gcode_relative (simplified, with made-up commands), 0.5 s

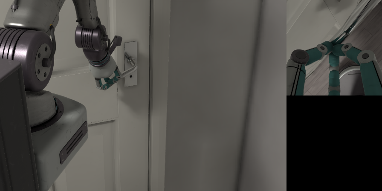R 547 43 991, 55 5 -84, -56 -73 -40, 4, tips 0 -10 123, 4 2 119, -10 6 123. Camera -547 -430 1619, 82 28 -49, 32 -95 0

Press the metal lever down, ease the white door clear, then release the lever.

G91 G1 X3.6 Y-14.6 Z-22.7 A-5.9 B1.0 C6.9 S11.4
M100 (index) 5.8 2.7 3.0
M100 (middle) 1.9 -0.8 -0.8
